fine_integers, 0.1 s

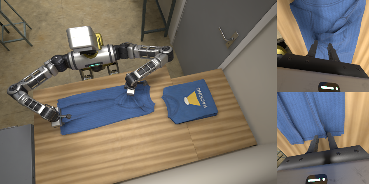R 407 -273 73, -5 0 -100, 100 0 -5, 31. L 323 208 98, -4 0 -100, 93 -36 -3, 34. Base. Camera 770 114 1223, -36 11 -93, 24 97 3
40703,-27259,7314,-22008,-21927,542,3061,32349,20762,9796,-25726,-17671,458,3404,0,0,0

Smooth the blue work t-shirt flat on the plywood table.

40871,-27023,7614,-22062,-21981,390,2661,33424,20552,10297,-26932,-16013,223,3404,-2,-1,0
